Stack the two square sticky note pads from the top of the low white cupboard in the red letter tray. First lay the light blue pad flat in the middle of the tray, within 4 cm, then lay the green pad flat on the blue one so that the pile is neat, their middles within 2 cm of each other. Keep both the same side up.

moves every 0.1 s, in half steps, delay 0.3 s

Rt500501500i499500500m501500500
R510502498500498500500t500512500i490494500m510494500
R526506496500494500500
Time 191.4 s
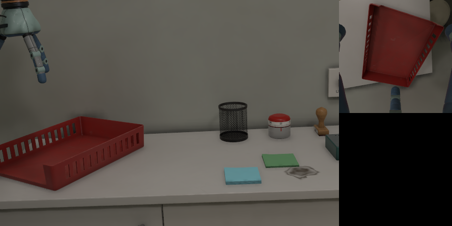C515 R414547520500600499433500575142t500418647i571541647m429541647e429468436

R548510494500490500500t500510499i491495499m509495499
R566516493500486500500t500507499i491495499m509495499
R582520490500482500500t500506500i496498500m504498500
R595522488500482500500t500505500i496498500m504498500
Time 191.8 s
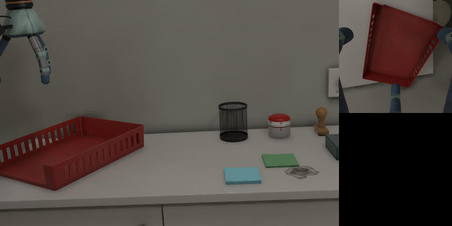C515 R418548520499600499431500573126t500429647i561535647m439535647e429468435

R601522487500482498500t500498501i494496501m506496501
R603524487500482498500t500507501i482490500m518490500
R603524487500484498500t500501500i499499500m501499500
R603524487502484498500t500511500i492495500m508495500
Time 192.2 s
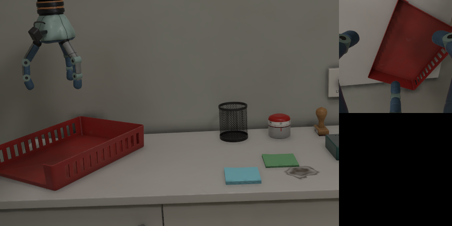C515 R437552518499600499423499563111t500436647i555532647m445532647e432468433

R601524487502482498500t500499499i509505499m491505499
R601524487500482498500
R606524488500482498500
R606524488500482498500i503502500m497502500
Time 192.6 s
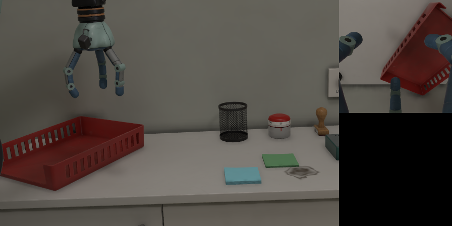C515 R462558515498600500414499551093t500443647i546526647m454526647e437469435

R601524487500484498500
R603524487500484498500
R604524488500482498500
R606524488500482498500
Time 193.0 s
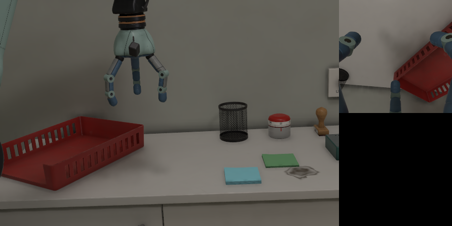C515 R485563512498600500408498539108t500439646i554531647m446531647e444472440

R604526488500482500500
R602528489500482500500
R600536489502482498500
R593544488502484498500
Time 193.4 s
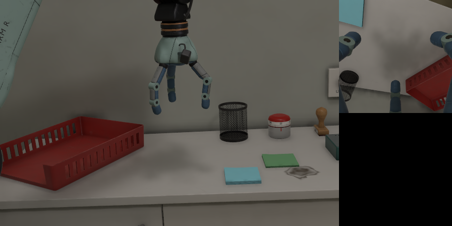C515 R505568510498600500404498528108t500438646i554531647m446531647e451477445

R582556490500484498500
R568570493500482498500
R548574496500484498500
R526570498502488498500
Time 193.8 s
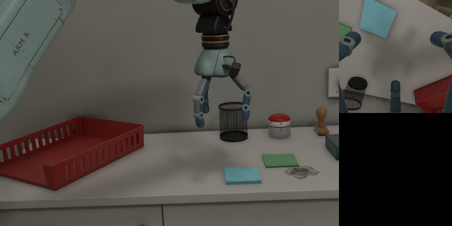C515 R525576507497600500401497515108t500438646i554531647m446531647e464486450

R510558500
R502546500
R500530500500500500500
R498512500
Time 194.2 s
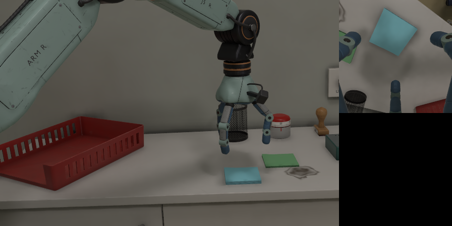C515 R534593506498600500400498505108t500438646i554531647m446531647e473497454

hold
hold
R500502500
R498512500
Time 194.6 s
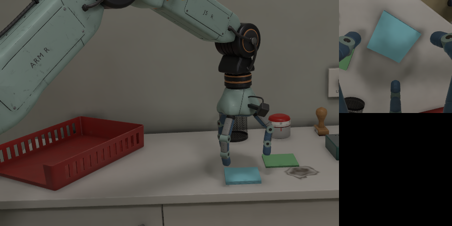C515 R534597506498600500400498505108t500438646i554531647m446531647e474498455

R496526501
R494534499
R494538499500502500500
R496534499
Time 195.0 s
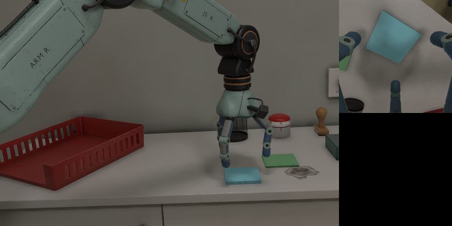C515 R534600506498600500400498505108t500438646i554531647m446531647e475499456

R498528498
R500520500
R500514500
hold
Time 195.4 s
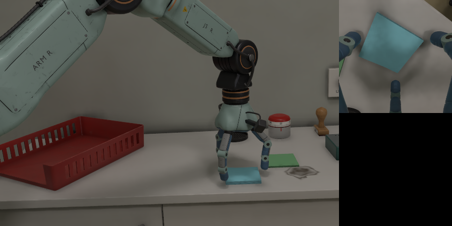C515 R533606506498600500400498506108t500438646i554531647m446531647e475500457

R500502500
hold
hold
Rt500507500i496498500m504498500
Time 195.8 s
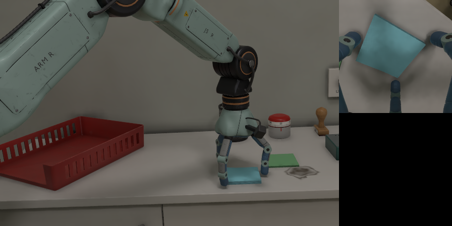C515 R533609506498600500400498506108t500438646i554531647m446531647e476502457

hold
Ri496498500m504498500
Rt500501500i496497500m504497500
Ri496497500m504497500
Rt500496500i496497500m504497500
Ri496498500m504498500
Ri496498500m504498500
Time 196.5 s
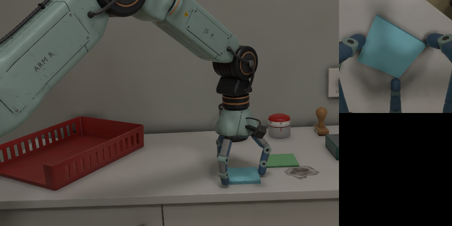C515 R533609506498600500400498506096t500445646i548528647m452528647e476502457

Ri496498500m504498500
Rt500503500i499500500m501500500
Rt500507500i495497500m505497500
Rt500508500i493496499m507496499
Rt500507500i492496499m508496499
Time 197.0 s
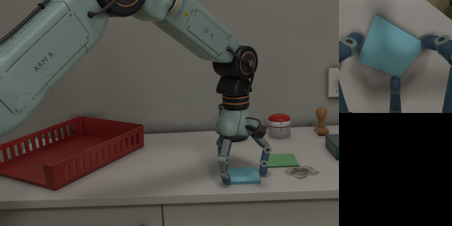C515 R533609506498600500400498506092t500441646i544525647m455525647e476502457

Rt500507500i492496499m509496499
Rt500507500i491496500m508496500
Rt500506500i490495499m510495499
Rt500505500i489494499m511495499
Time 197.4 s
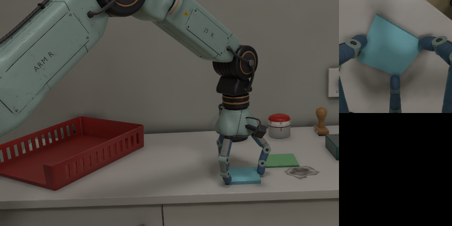C515 R533608506498600500400498506082t500448646i541523646m459523646e476501457

Rt500505499i488494498m512495498
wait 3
R500502500
hold
hold
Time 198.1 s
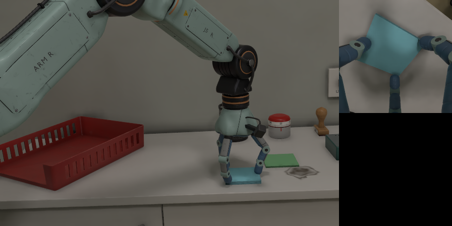C515 R533608506498600500400498506078t500453646i541522647m459522646e476501457

hold
R500500500
hold
R500496500
R500492500500500498500i487495498
R500486500
R500478500500500498500
R500470500
R500466500
R500472500
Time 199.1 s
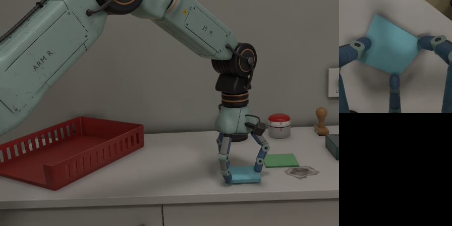C515 R533606506499600500400499506078t500453646i541522647m459522646e475500457

hold
hold
hold
R492498501
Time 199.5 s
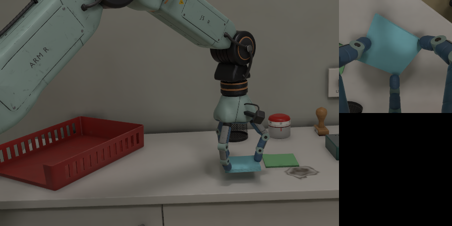C515 R533600506499600500400499506078t500453646i541522647m459522646e474498455

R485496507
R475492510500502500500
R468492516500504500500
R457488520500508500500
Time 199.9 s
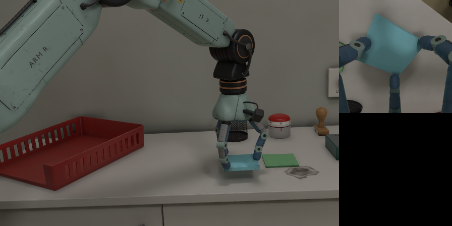C515 R531600507499600500400499506078t500453646i541522647m459522646e473497455

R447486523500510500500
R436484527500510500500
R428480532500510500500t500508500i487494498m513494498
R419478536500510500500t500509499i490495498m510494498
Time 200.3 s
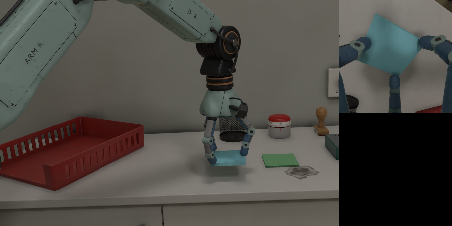C515 R524598510499600500401499510078t500453646i541522647m459522646e469494456

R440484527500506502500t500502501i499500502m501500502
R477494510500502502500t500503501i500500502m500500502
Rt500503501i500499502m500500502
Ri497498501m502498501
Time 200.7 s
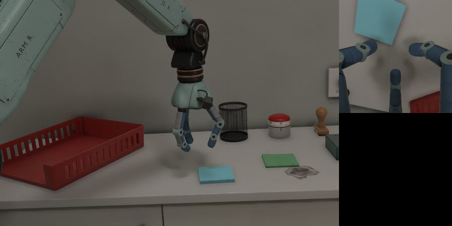C515 R508593517500600500402500517047t500463645i525515644m475514644e461489456

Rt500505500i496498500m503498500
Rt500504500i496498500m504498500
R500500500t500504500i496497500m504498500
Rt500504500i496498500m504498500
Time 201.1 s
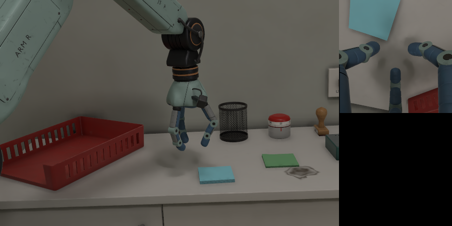C515 R507593517499600500402499518045t500466646i525514647m474515646e460488456

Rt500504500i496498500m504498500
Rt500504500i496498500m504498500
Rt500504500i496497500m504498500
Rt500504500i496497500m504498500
